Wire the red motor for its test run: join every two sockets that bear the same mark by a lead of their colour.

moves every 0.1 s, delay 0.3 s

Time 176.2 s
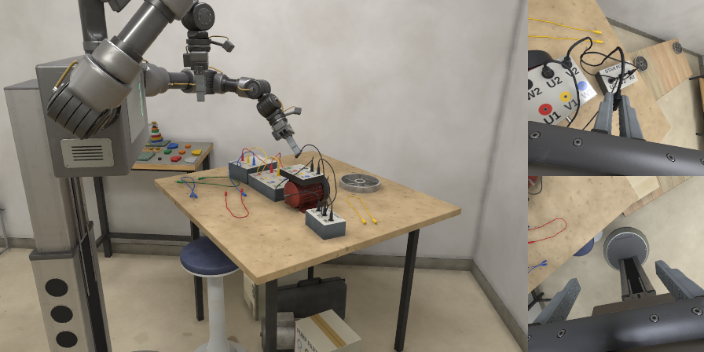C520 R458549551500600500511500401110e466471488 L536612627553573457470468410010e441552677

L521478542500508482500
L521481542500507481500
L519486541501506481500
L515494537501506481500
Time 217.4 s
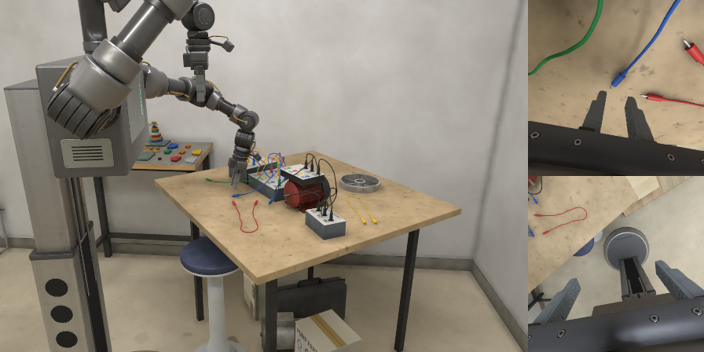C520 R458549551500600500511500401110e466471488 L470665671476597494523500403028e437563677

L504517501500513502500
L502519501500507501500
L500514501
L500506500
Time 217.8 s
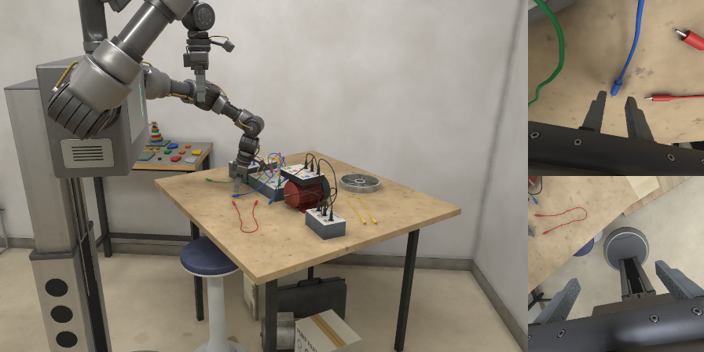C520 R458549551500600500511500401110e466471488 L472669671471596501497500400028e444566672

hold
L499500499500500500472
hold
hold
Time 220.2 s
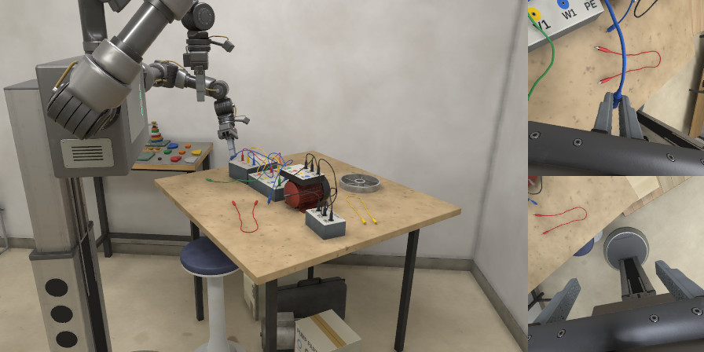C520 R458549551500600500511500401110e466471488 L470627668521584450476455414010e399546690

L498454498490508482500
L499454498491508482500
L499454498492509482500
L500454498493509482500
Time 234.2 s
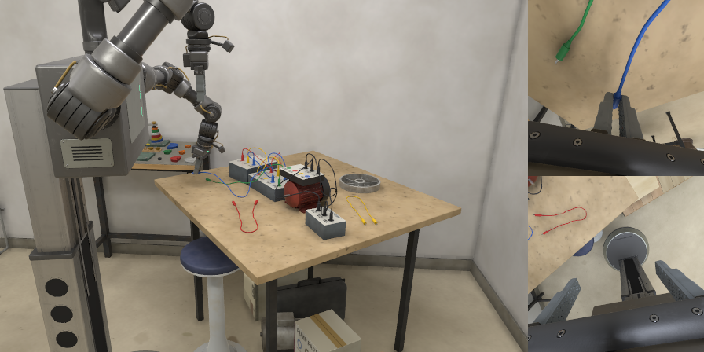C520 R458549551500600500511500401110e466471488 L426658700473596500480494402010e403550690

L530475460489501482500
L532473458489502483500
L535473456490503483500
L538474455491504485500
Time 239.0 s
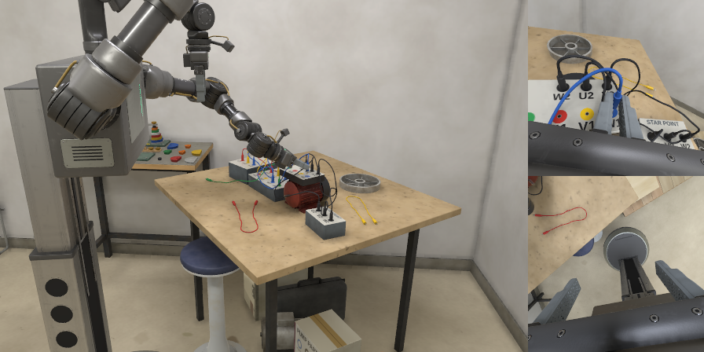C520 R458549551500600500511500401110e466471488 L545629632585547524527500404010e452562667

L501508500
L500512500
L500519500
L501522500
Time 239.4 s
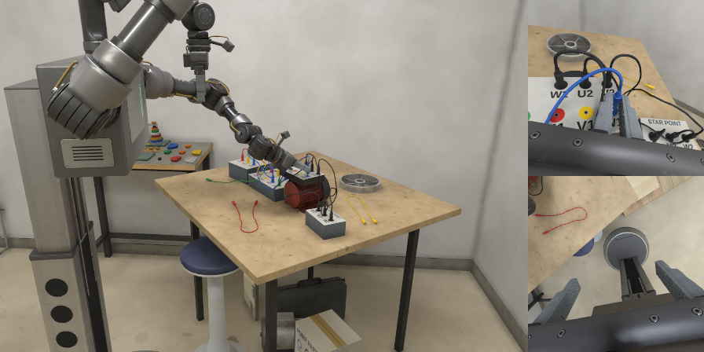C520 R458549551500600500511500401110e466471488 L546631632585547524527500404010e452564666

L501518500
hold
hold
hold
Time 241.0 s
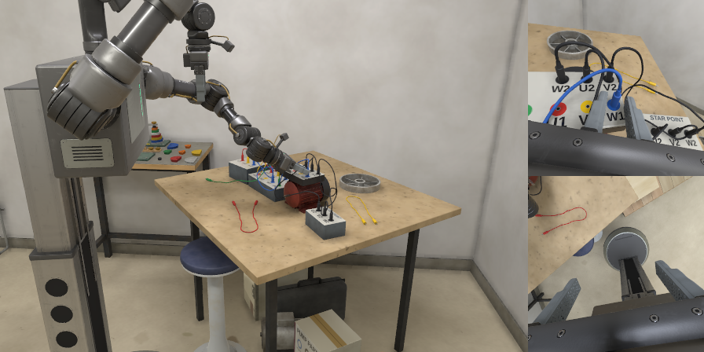C520 R458549551500600500510500401110e466471488 L543631632584548525527502404025e452565666

L455492534509504517500
L457499536509504518500
L459503536509504519500
L460506536508505519500
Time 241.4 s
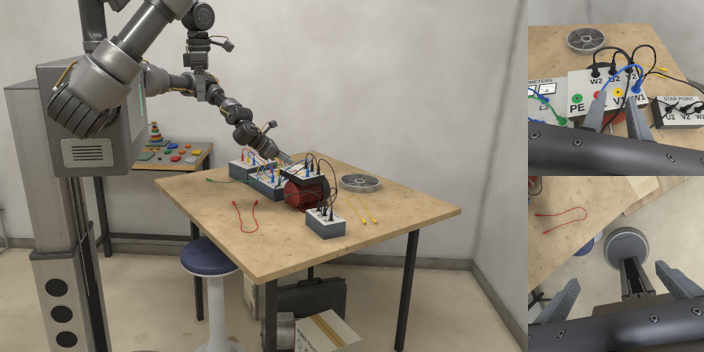C520 R458549551500600500511500401110e466471488 L526624640577559526522514403028e442557676

L460507537507505519500
L459509538507506519500
L460510537507507519500
L461511537506507519500
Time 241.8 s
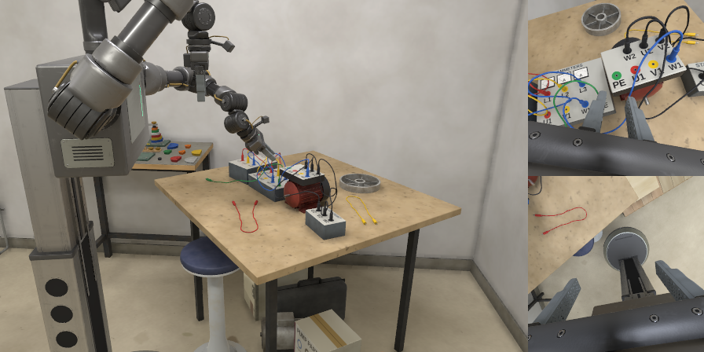C520 R458549551500600500511500401110e466471488 L510625653563572528510529405028e432550682

L461512536505507519500
L461512537504507518500
L460513537504508518500
L460513538503508518500
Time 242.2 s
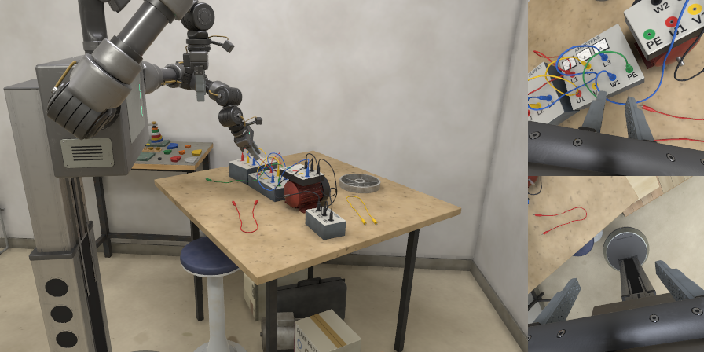C520 R458549551500600500511500401110e466471488 L495628668546584530493537407028e422547686

L460514537503509519500
L461515537502509518500
L460517538501509518500
L459517538500509518500
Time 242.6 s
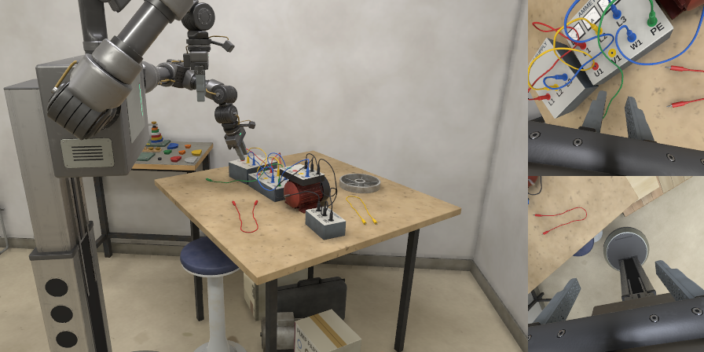C520 R458549551500600500511500401110e466471488 L479634682528591530474537411028e412546689

L458518539500509519500e495499501
L459519539500509518500
L460520539499509517500
L459522539498509517500
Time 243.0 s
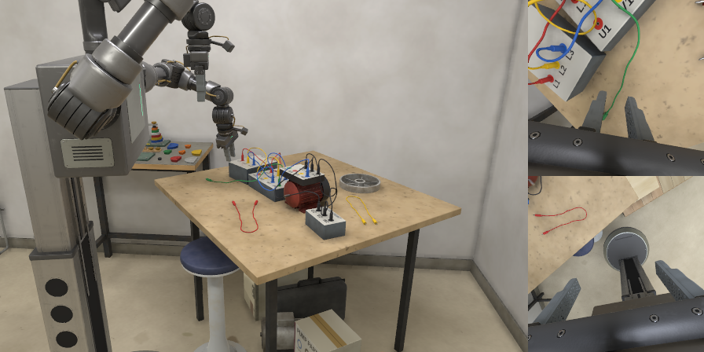C520 R458549551500600500511500401110e466471488 L463640697508596528455529416028e406546690

L459524538497508517500
L461527537497508515500
L464529534497507513500
L473529526498506510500
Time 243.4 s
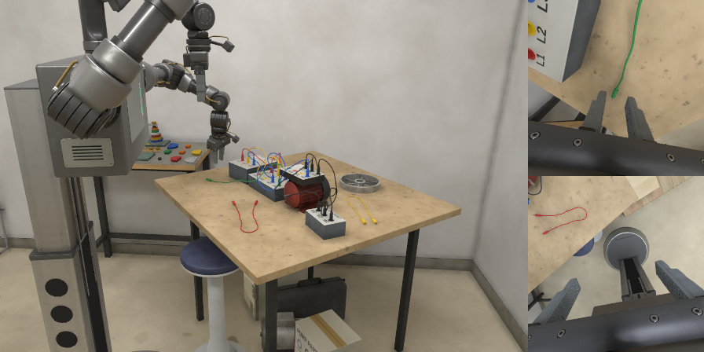C520 R458549551500600500511500401110e466471488 L447648712489596526440515422028e405547690

L482527517499504507500
L491518508
hold
hold
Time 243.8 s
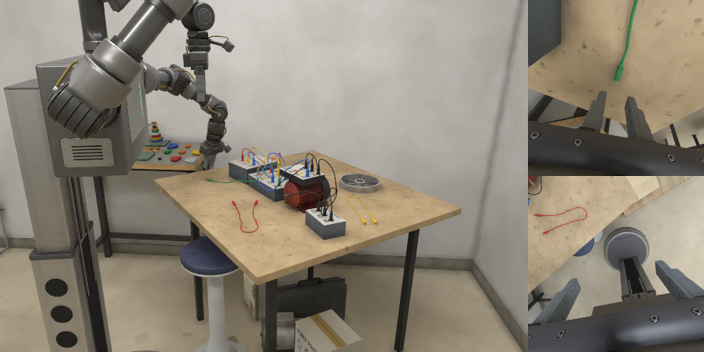C520 R458549551500600500511500401110e466471488 L435660724475594524432501427028e410552688

hold
hold
L502504499503500503500
L504508497507499506500
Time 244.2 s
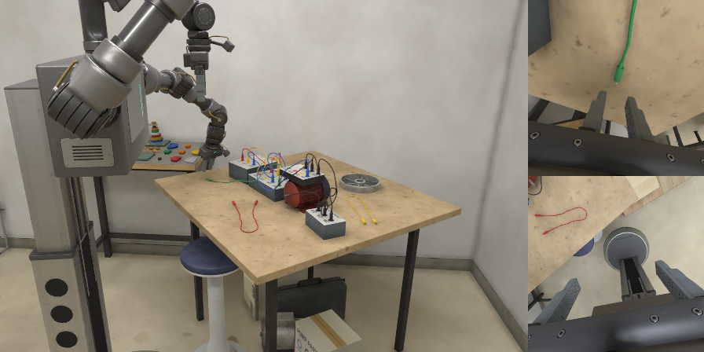C520 R458549551500600500511500401110e466471488 L433663725474593524431500428028e413555687

L506511495510499510500
L505512495511499511500
L505516496509500510500
L503519497507500507500
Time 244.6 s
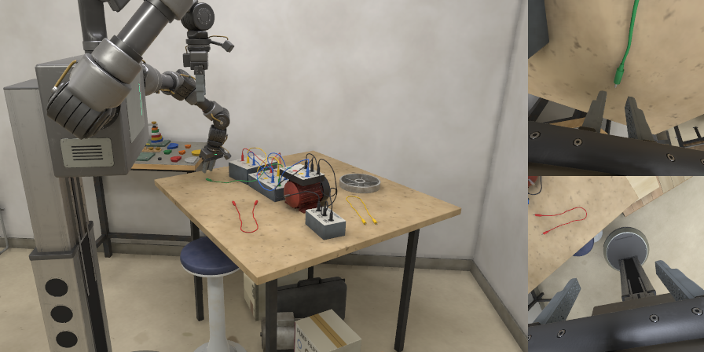C520 R458549551500600500511500401110e466471488 L434665725469591529432500427028e416557686

L501519499504500504500
L500516500
L500510500
hold
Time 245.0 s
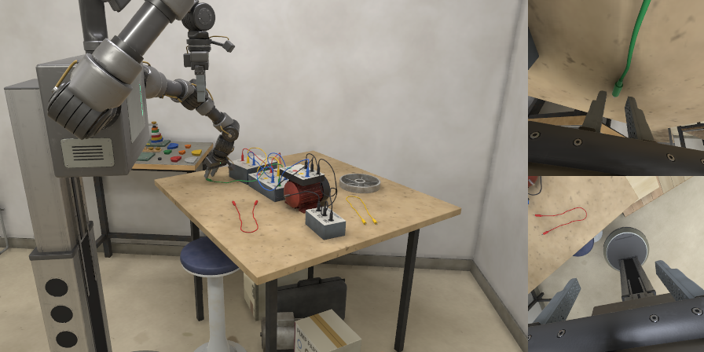C520 R458549551500600500511500401110e466471488 L436671723459583539432500427028e429566680

hold
L500499499500500500472
hold
hold
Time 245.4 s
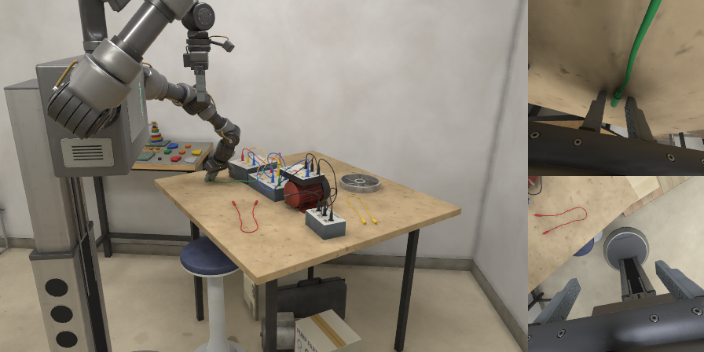C520 R458549551500600500511500401110e466471488 L436675723458582539432500427028e432571677

hold
hold
L500500500
L500497500
L503482498500500498500
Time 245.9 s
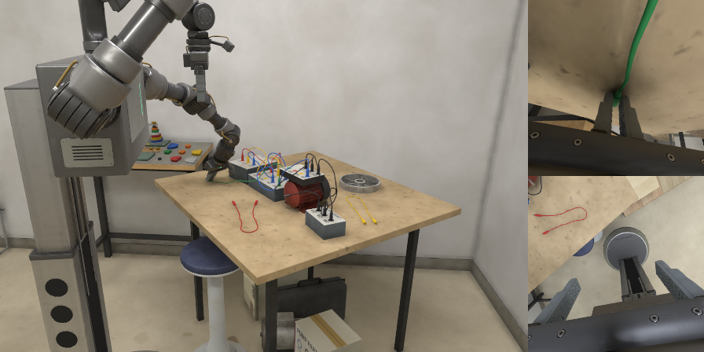C520 R458549551500600500511500401110e466471488 L436675723458582539432500427011e432571677

L507465494500499495500e485463518
L515453488500497490500e475455522
L521451481500496486500
L528452477499496482500
L532456474499495481500
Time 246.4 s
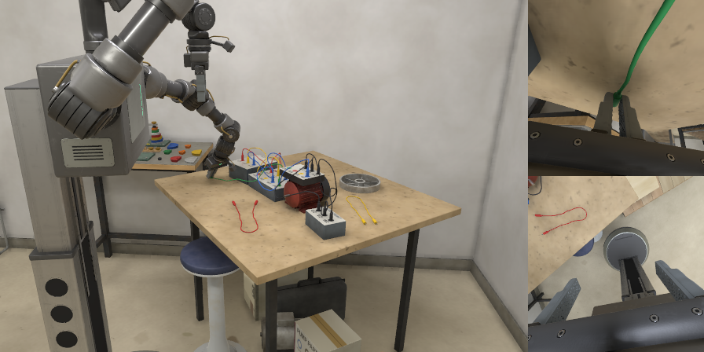C520 R458549551500600500511500401110e466471488 L437669723461583539432502427010e429564680

L535460473498495480500
L537465471497495480500
L537468471496495480500
L537469470496494481500
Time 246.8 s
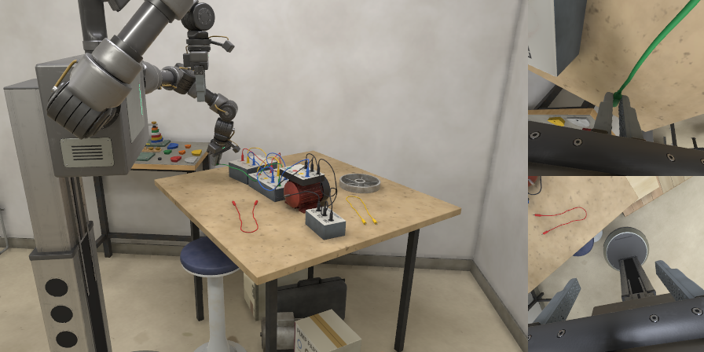C520 R458549551500600500511500401110e466471488 L447650714478590537438516423010e416550687

L537471470495494481500
L537472469495494480500
L538474469494495480500
L538475469493495481500
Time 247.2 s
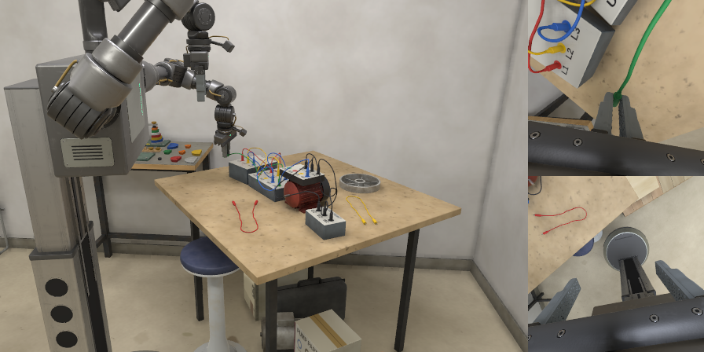C520 R458549551500600500511500401110e466470488 L461637703500595533450528418010e408545689

L538476469492495481500
L539476468492494481500
L539477467491495481500
L539478467491495482500
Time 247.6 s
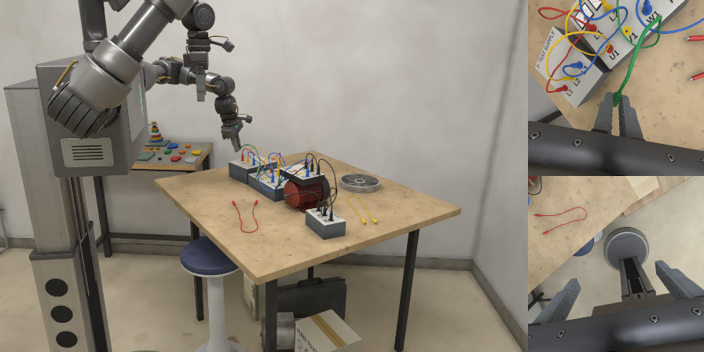C520 R458549551500600500511500401110e466470488 L476627692522594527464533413010e405543690

L538480468490496482500
L539481467490496482500
L539482467489496482500e509499499
L539483466489496482500
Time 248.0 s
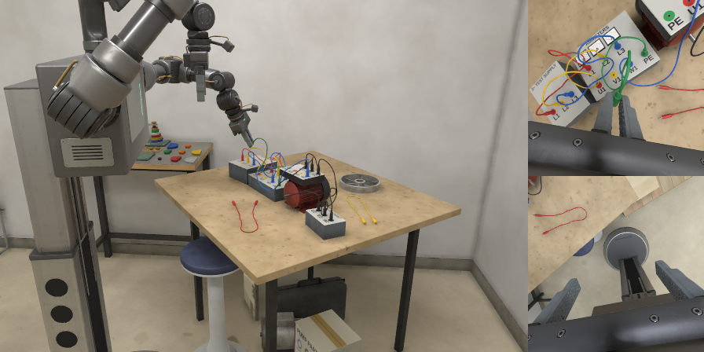C520 R458549551500600500511500401110e466470488 L491618679544588519479530407010e406542690

L539484466488497483500
L539488466488498483500
L540494465487498483500
L538502467488498484500
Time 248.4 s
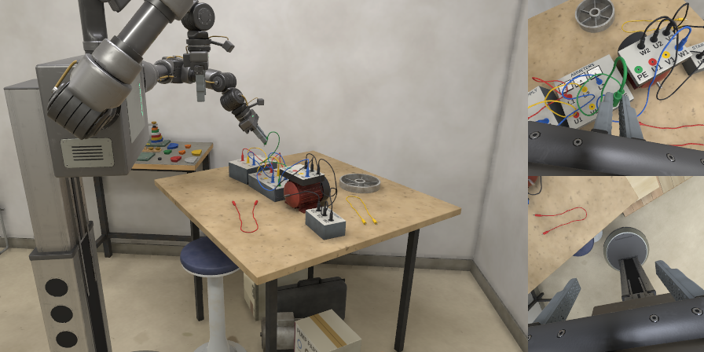C520 R458549551500600500511500401110e466471488 L506611667563577510491520402010e410542689

L528515475491499488500
L517524485494499493500
L507520494
hold
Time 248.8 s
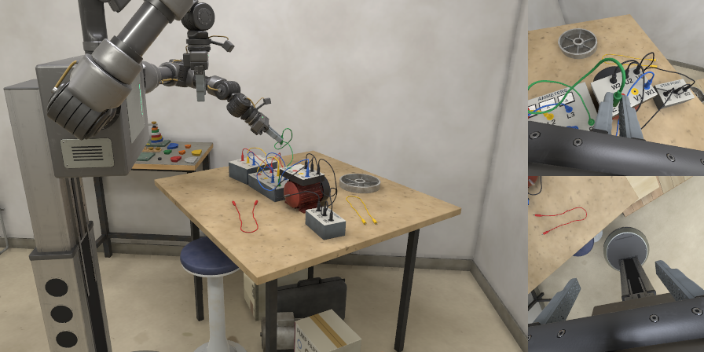C520 R458549551500600500510500401110e466471488 L522608653578563501497505400010e417546688

hold
hold
hold
hold
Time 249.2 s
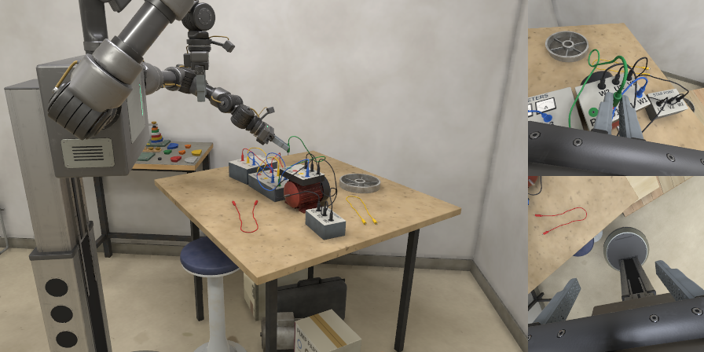C520 R458549551500600500511500401110e466471488 L527615650582558498498500400010e421551686

L500500500500500499500
hold
hold
hold
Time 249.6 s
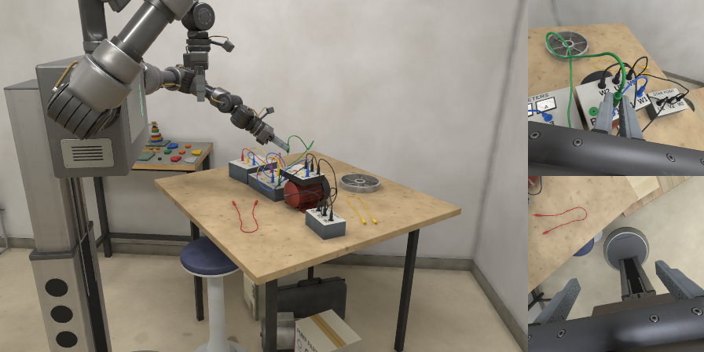C520 R458549551500600500511500401110e466471488 L526615650582558498498500400010e420551686

hold
L502500512
L504503523
L504513525
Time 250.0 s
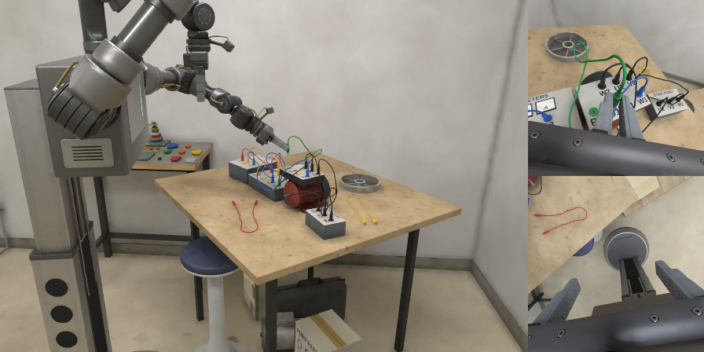C520 R458549551500600500511500401110e466471488 L526615650582557498498500400010e420551686

L502524516
L501530506e509508496
L501528501e509508496
L501521499e508509496
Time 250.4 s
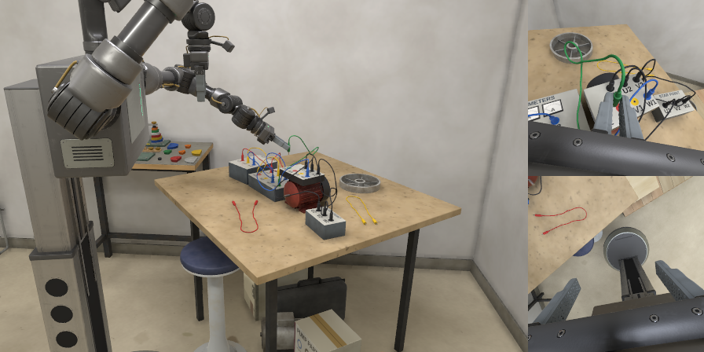C520 R458549551500600500511500401110e466471488 L527616656582557498498500400010e419552686

L500515499
L500508500
L500507500
L501505500
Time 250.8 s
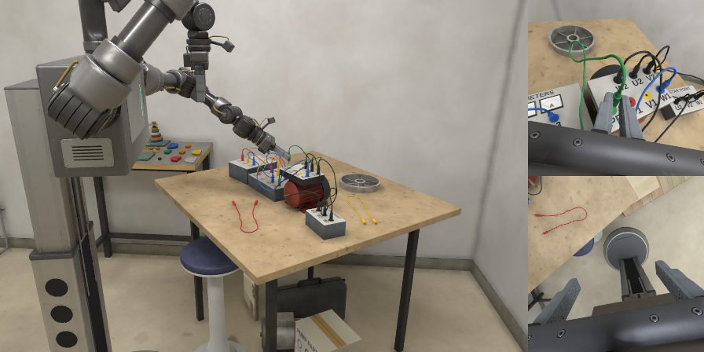C520 R458549551500600500511500401110e466471488 L528627658582557498498500400010e422555685

L502506499
L501508499
L499512500
L499516500
